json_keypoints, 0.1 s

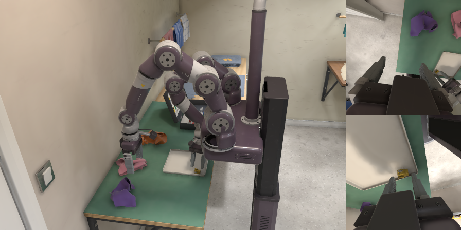R 196 -68 49, 6 33 -94, -98 18 0, 44. L 391 269 291, 0 0 -100, 0 -100 0, 94. Base. Camera -45 1204 1040, 24 -85 -47, -97 -24 -6
{"right": {"points": [189.3, -108.5, 161.6, 228.0, -74.2, 48.6, 164.7, -62.4, 48.9]}, "left": {"points": [391.1, 268.8, 410.9, 390.9, 211.6, 290.9, 390.9, 325.6, 290.8]}, "base": [0.0, 0.0, 0.000]}

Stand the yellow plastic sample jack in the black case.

{"right": {"points": [189.1, -108.1, 158.1, 227.9, -73.9, 45.1, 164.6, -62.0, 45.3]}, "left": {"points": [391.1, 268.6, 410.9, 391.0, 211.5, 290.9, 391.0, 325.5, 290.9]}}
